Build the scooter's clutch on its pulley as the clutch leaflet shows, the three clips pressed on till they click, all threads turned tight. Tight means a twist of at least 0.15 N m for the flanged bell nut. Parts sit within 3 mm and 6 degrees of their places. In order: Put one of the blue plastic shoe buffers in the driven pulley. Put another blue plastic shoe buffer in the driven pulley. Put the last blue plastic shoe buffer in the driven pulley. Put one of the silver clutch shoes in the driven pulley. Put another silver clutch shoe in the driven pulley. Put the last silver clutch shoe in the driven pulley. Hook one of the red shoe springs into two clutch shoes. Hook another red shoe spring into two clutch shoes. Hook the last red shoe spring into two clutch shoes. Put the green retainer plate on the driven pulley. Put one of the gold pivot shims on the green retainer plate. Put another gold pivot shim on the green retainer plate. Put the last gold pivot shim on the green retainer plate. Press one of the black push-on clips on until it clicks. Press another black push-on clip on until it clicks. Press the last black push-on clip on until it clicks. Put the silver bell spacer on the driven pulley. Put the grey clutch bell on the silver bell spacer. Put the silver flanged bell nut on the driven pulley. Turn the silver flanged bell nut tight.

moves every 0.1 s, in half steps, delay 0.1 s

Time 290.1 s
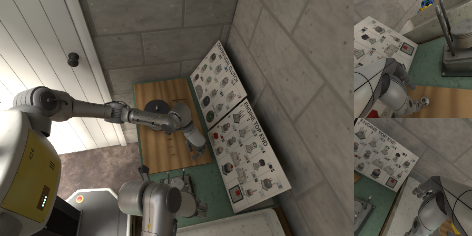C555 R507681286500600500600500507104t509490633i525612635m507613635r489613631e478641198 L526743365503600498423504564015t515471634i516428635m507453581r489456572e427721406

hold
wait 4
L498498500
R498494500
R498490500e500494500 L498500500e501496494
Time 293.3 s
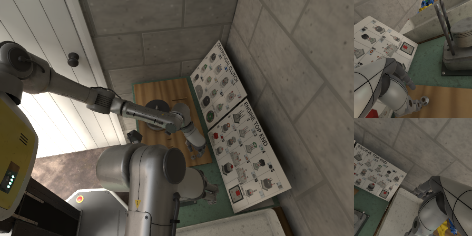C555 R507636286500600500600500507104t509490633i525612635m507613635r489613631e478596198 L525743365503600498423504564014t515471635i516428635m507453581r489456572e420685396

R498482500e500486498
R496484501
L498496500
hold
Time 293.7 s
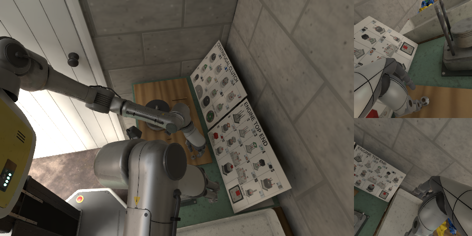C555 R507634286500600500600500507104t509490633i525612635m507613635r489613631e478594198 L525743365503600498423504564014t515471635i516428635m507453581r489456572e420683395

R498496498
hold
hold
L496514501
L494532501
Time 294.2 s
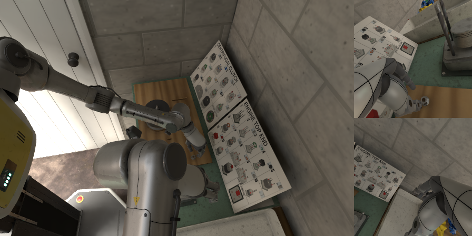C555 R507634286500600500600500507104t509490633i525612635m507613635r489613631e478594198 L525744365503600498423504564014t515471635i516428635m507453581r489456572e420683395

L496540499498502500500
R498498500 L498534498
L498524498
L498516498
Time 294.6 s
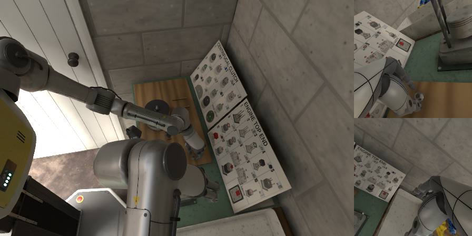C555 R507634286500600500600500507104t509490633i525612635m507613635r489613631e478594198 L525752365503600497424504565014t515471635i516428635m507453581r489456572e421683393

L498508500
L498500500
hold
hold
Lt501496499i500501500
